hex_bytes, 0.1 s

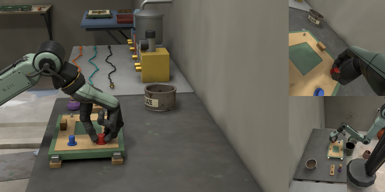R -124 459 1090, 0 100 0, 94 0 34, 13, tips 19 38 148, 31 70 150, 8 70 150, -13 52 67. Camera 517, 0 31 95, 100 2 0

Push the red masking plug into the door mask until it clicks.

800800800800800800E0E8007F280180080E80180080D801800800800
